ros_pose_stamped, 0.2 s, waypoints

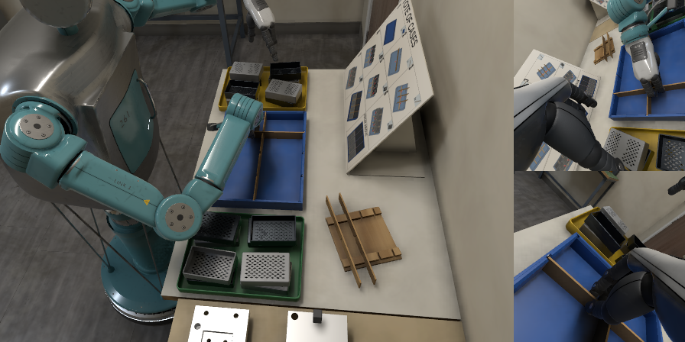R 425 83 26, 2 8 -100, -1 100 8, 0, tips 16 39 124, 22 53 126, 4 53 125. L 450 243 191, 0 0 -100, -64 76 0, 72, tips 15 12 123, 16 -105 124, 6 -44 74. Base. Camera 593 -716 826, -13 63 -76, 99 11 -8
right_pose: {position: {x: 0.4252, y: 0.0830, z: 0.0262}, orientation: {x: -0.007, y: 0.999, z: 0.042, w: 0.010}}
right_gripper: {position: 0.0000}
right_thumb: {thumb_x: 0.0156, thumb_y: 0.0392, thumb_z: 0.1241}
right_index: {index_x: 0.0215, index_y: 0.0530, index_z: 0.1256}
right_middle: {middle_x: 0.0045, middle_y: 0.0533, middle_z: 0.1252}
left_pose: {position: {x: 0.4505, y: 0.2426, z: 0.1906}, orientation: {x: -0.343, y: 0.939, z: 0.000, w: 0.002}}
left_gripper: {position: 0.0720}
left_thumb: {thumb_x: 0.0153, thumb_y: 0.0123, thumb_z: 0.1230}
left_index: {index_x: 0.0157, index_y: -0.1055, index_z: 0.1238}
left_middle: {middle_x: 0.0061, middle_y: -0.0438, middle_z: 0.0740}
base: {forward: 0.0000, left: 0.0000, turn_left: 0.000}

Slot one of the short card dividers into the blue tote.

right_pose: {position: {x: 0.4252, y: 0.0830, z: 0.0252}, orientation: {x: -0.007, y: 0.999, z: 0.042, w: 0.010}}
right_thumb: {thumb_x: 0.0156, thumb_y: 0.0382, thumb_z: 0.1242}
right_index: {index_x: 0.0216, index_y: 0.0542, index_z: 0.1256}
right_middle: {middle_x: 0.0045, middle_y: 0.0543, middle_z: 0.1252}
left_gripper: {position: 0.0718}
left_thumb: {thumb_x: 0.0152, thumb_y: 0.0120, thumb_z: 0.1231}
left_index: {index_x: 0.0158, index_y: -0.1057, index_z: 0.1242}
left_middle: {middle_x: 0.0061, middle_y: -0.0438, middle_z: 0.0739}
base: {forward: 0.0002, left: 0.0001, turn_left: 0.000}
